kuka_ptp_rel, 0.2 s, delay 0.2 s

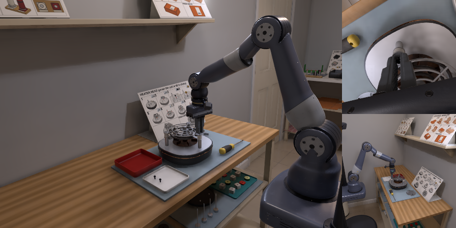R joints -1 32 85 0 62 -167, 517 7 156, 1 0 -100, 21 98 0, 8. Torso joints 539. Base. Camera -108 803 571, 67 -67 -31, -72 -69 -5

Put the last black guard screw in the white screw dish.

PTP_REL {A1 0.00, A2 -0.25, A3 -0.26, A4 0.00, A5 0.51, A6 0.00}
GRIP(0.0)
